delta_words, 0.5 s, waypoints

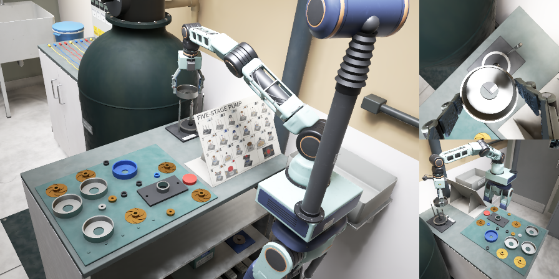R -40 732 1516, -3 99 13, 98 0 18, 99. Base. Camera 974, 5 55 84, 100 -8 0

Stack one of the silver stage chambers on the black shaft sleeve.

R right 24 down 20 away 44 tipaway 1 cw 4 close 11 B500500500
